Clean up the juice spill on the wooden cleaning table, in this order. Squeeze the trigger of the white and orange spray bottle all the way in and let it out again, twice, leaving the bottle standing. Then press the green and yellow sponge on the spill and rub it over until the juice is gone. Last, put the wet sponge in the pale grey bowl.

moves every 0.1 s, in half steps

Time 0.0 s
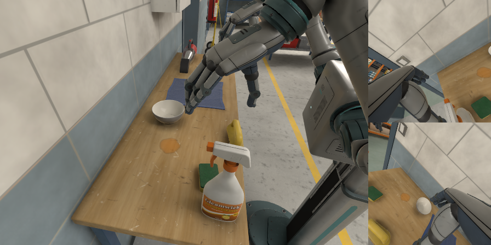C538 R548545413500600499400500498093t515490622i521603619m504605623r487605619l472601598e629524475 L519543322500600500600500503093t515510622i521397619m504395623r487394619l472398598e578556271

hold
L504506496506500500500
L507514488518498497500
L511520479528496494500
L515526475532496494500
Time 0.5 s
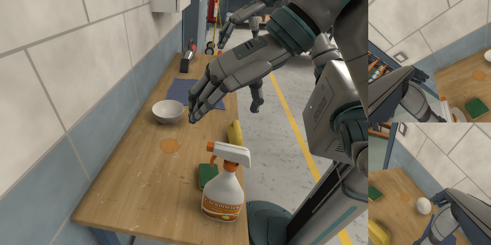C538 R548545413500600499400500498093t515490622i521603619m504605623r487605619l472601598e629524475 L520546320502599515600497504093t515510622i521397619m504395623r487394619l472398598e580561268

L517528475536496494500
L517528475536494494500
L515528475536494494500
L517530475536496494500
L517532475536496494500e539558490
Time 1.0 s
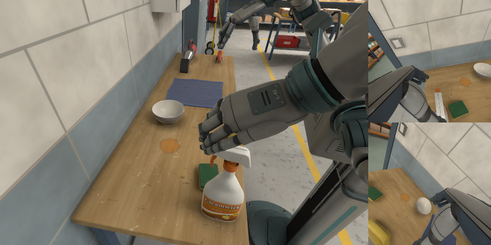C538 R548545413500600499400500498093t515490622i521603619m504605623r487605619l472601598e629524475 L525554314505588547599490507093t515510622i521397619m504395623r487394619l472398598e588579264

L515532477536496494500e540558494
L515534477536494492500
L515532479536496494500
L513534479536496494500e544558506
L513536479536496494500e548556507
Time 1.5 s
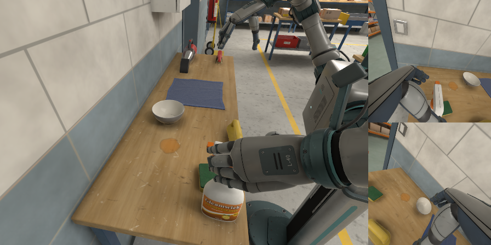C538 R548545413500600499400500498093t515490622i521603619m504605623r487605619l472601598e629524475 L529562309507567574598482507093t515510622i521397619m504395623r487394619l472398598e599596263

L515536481536494494500e545558513
L513536483536496494500e537560520
L509536487532496494500e531556524
L506534492528496494500e533544520
L502530500522498495500e533528514
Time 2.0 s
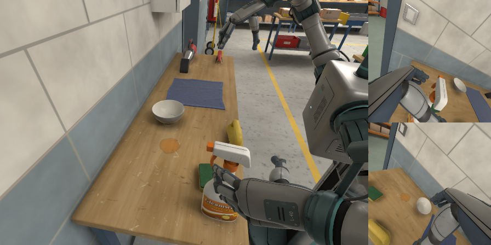C538 R548545413500600499400500498093t515490622i521603619m504605623r487605619l472601598e629524475 L532571306506541591597476504093t515510622i521397619m504395623r487394619l472398598e610611268

L498528504516498497500e529518510
L498520504
hold
L500502500500500498500
hold
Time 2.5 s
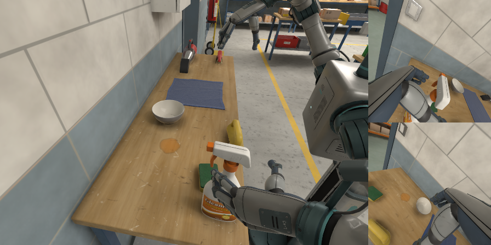C538 R548545413500600499400500498093t515490622i521603619m504605623r487605619l472601598e629524475 L532574307506537593596474504093t515510622i521397619m504395623r487394619l472398598e614613270

hold
L492506506500504500500
L481516519500510500500
L478520529500518500500
L484516535500526500500
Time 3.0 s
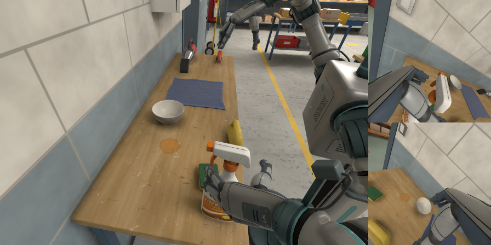C538 R548545413500600499400500498093t515490622i521603619m504605623r487605619l472601598e629524475 L528578312516536592596474494093t515510622i521397619m504395623r487394619l472398598e611612269

L492512535500528500500
L496508530500526500500e474488495
L497504522500520500500e480490495
L499502514500514500500e492486492
Le500488494
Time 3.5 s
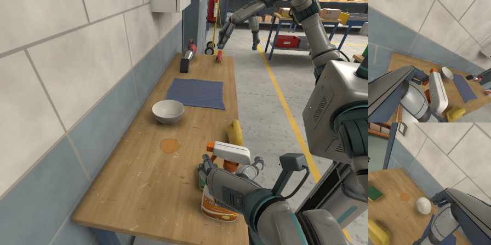C538 R548545413500600499400500498093t515490622i521603619m504605623r487605619l472601598e629524475 L528579318533536587593474475093t515510622i521397619m504395623r487394619l472398598e605608267

L500500502500502500500
hold
L500500500
Lt500499500i500501500m500501500r500501500l500501500
Lt500488500i500511503m500512500r500512500l500508504
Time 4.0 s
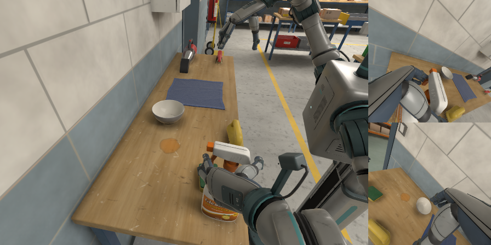C538 R548545413500600499400500498093t515490622i521603619m504605623r487605619l472601598e629524475 L528579318534536587593474475093t515509622i521398619m504396623r487396620l472399599e605607267

L498500500i500510503r500512500
L496500502t500489500m500511500r500511499
Lt500499500i500497499m500501500r500501500
Lt500483501i499505501m500504501
L502500498500500498500t501467498i499513502m500509500r500498500
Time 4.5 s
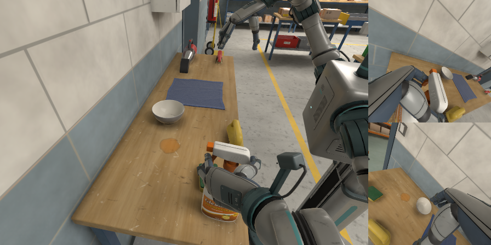C538 R548545413500600499400500498093t515490622i521603619m504605623r487605619l472601598e629524475 L528579318534536587593474475083t515500622i521403621m504402623r487406620l472406602e605607267

L504502498500500496500t502458494i499519502m500513500
L504504498498498494500t502461494m501514500
L504504498498498494500t501461493i500522502m501514500r500503500l500502501
L504506498498498494500t500460491i500525502m501515499r500507500l500506502
L504506498500500494500i499525502
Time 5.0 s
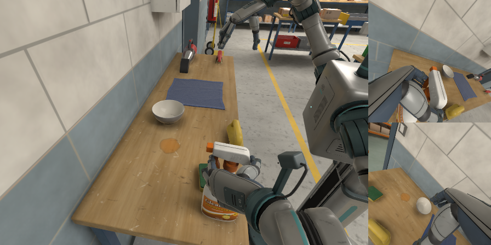C538 R548545413500600499400500498093t515490622i521603619m504605623r487605619l472601598e629524475 L529579317534536587592469476071t516494623i522407622m504410623r488410619l472410604e606606266

L504506498500500494500m501511498
L502506498498500496500
hold
Lt502458490i497522501m500509499
L500506500500500498500
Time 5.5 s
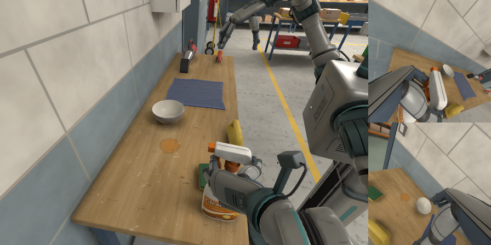C538 R548545413500600499400500498093t515490622i521603619m504605623r487605619l472601598e629524475 L530579317535535587591467477071t515495623i523408622m505410623r488412619l472412604e607606266

hold
Lt503460491i497521501l501501501
L500506498498500500500t501480498i499510501m500504500l500499500
L496504500500500504500t500501500i500501500m500501500l500499500
L494502500502502508500t499503500i500498500m500498500r500497500l499496499
